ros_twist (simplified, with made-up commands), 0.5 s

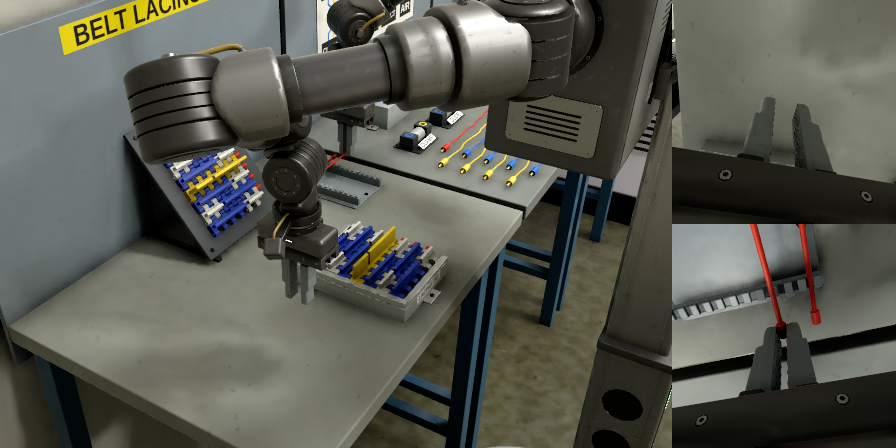R 589 -228 52, 1 0 -100, 100 0 1, 7. L 338 326 120, 0 0 -100, 100 0 0, 18. Base. Camera -181 1057 815, 44 -71 -54, -85 -53 0

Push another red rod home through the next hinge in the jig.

right_twist: {linear: {x: -0.192, y: 0.065, z: 0.036}, angular: {x: 0.00, y: 0.00, z: 0.00}}
right_gripper: {position: 0.000}
left_twist: {linear: {x: 0.000, y: 0.000, z: 0.000}, angular: {x: 0.00, y: 0.00, z: 0.00}}
left_gripper: {position: 0.018}
cmd_vel: {linear: {x: 0.000, y: 0.000}, angular: {z: 0.000}}
